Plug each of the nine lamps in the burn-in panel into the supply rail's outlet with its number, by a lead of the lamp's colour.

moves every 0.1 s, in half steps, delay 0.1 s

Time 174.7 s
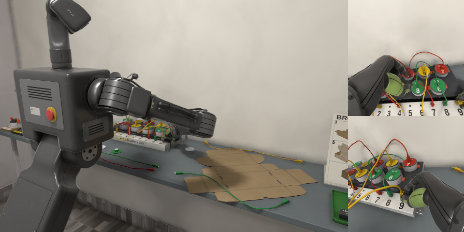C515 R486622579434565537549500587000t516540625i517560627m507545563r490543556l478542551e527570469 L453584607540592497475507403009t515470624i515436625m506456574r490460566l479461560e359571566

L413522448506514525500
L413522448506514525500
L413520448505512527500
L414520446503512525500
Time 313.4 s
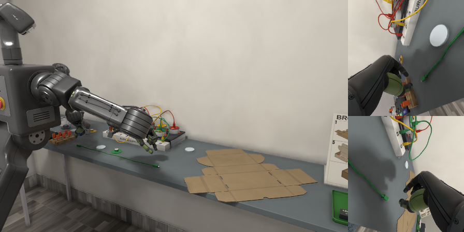C515 R477618526559576473547495588009t515530624i515564626m506544574r490540566l479539559e470564450 L369621584443575533451502413009t515470624i515436625m507456574r490460566l479461560e348539594

R497546501490496489500i500501500 L498534503505500510500e507532493
R495524504 L496518502e502514497
R496508500498498499500 L497508498502500501500
hold
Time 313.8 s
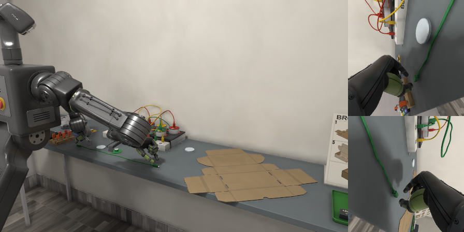C515 R478628524566569469544498590009t515530624i515564626m506544574r490540566l479539559e469570452 L369628584437568537451501413009t515470624i515436625m507456574r490460566l479461560e351548591

hold
R498502499
hold
L496502502
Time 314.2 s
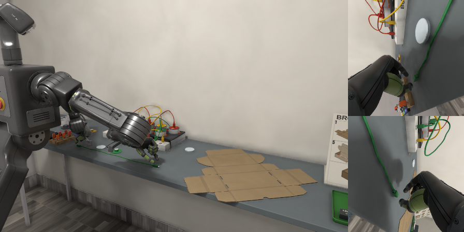C515 R478628524566569470543499590009t515530624i515564626m506544574r490540566l479539559e469569451 L369628584437568537451502413009t515470624i515436625m507456574r490460566l479461560e351548591

R496500502 L495502504
hold
hold
R497502501
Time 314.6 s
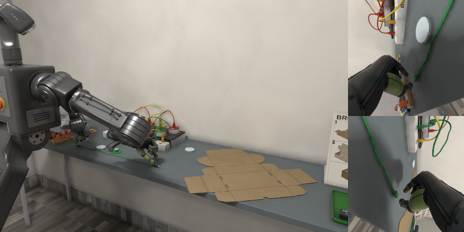C515 R478628524566569470543499590009t515530624i515564626m506544574r490540566l479539559e469570452 L368628584437568537451502413009t515470624i515436625m507456574r490460566l479461560e350548592

hold
hold
hold
hold
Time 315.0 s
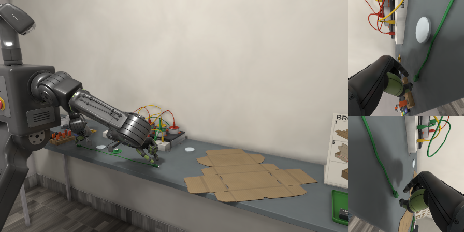C515 R478628524566569470543499590009t515530624i515564626m506544574r490540566l479539559e469570452 L368628584437568537451502413009t515470624i515436625m507456574r490460566l479461560e350548592

hold
R497510498 L497512501
R498520496 L499520502e490516505
R498526499 L500524500498502499500e488524504
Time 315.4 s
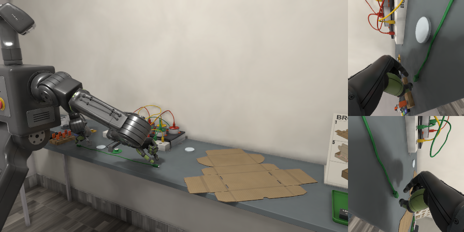C515 R478629524566569470543499590009t515530624i515564626m506544574r490540566l479539559e469570452 L368628584437568537451502413009t515470624i515436625m507456574r490460566l479461560e350549592

R498524499 L498526499e492520502
R497518498 L496520500500500500500e492516502
R498512499 L496512500e491512504
hold
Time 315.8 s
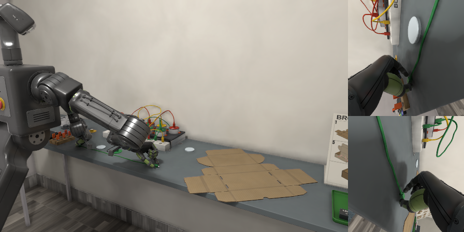C515 R478633524566569470543499590009t515530624i515564626m506544574r490540566l479539559e468572452 L368633584437568537450502413009t515470624i515436625m507456574r490460566l479461560e348555592

L498504499
hold
Rt501500500
Rt501505500i501494500 Lt501496500i500504500
hold
Rt501505500i501493500 Lt501496500
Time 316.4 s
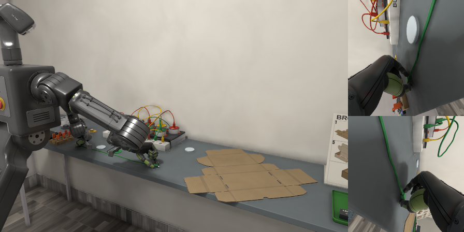C515 R478634524566569470543499590008t514530624i515564626m506544574r490540566l479539559e468573452 L368634584437568537451502413008t514470624i515436625m507456574r490460566l479461560e348556592

Rt500505500i501492499 Lt501496500i501505500
R498504499t500505500i501492499 Lt501496500
Rt500502499i500495498 Lt501496500i501505500
Rt501506497i501492497m500499499r500501499 Lt501495500i501507500
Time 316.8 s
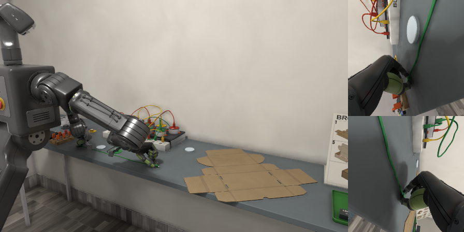C515 R478634524566569470543498590001t515535625i516558627m506544574r490540566l479539559e468573452 L368633584437568537451502413002t514465624i515440626m507456574r490460566l479461560e348556592

Rt502510496i502488495m500500497r500500497l500500497 Lt501498499i501505498
Rt501512496i502487495 Lt501493498i501509497m500500498r500499498l500500499
Rt501511497m500500497r500500497l501500497 Lt501489496i502512495m500500497r500500497l500500497
Rm500500497r500500497l501501498 Lt502488496l501500497
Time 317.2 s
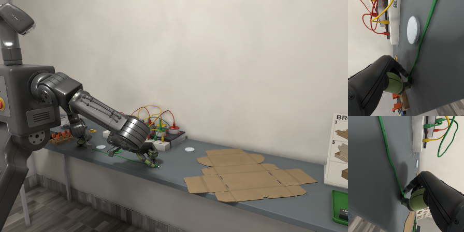C515 R478634524566568470543498590000t515535624i516557626m506544572r490540564l479539557e468573452 L369633584437568537450502413001t514465624i516441626m507456574r490460566l479461559e348556592

Ri502488496m500500497l501501498 Lt502488496i502513496m500500497r500500497
Rm500500497r500500497l500500498 Lm500500497r500500497l501499497
Rm500500497r500501497l500500498 Lm500500497
Lm500500497r500500497
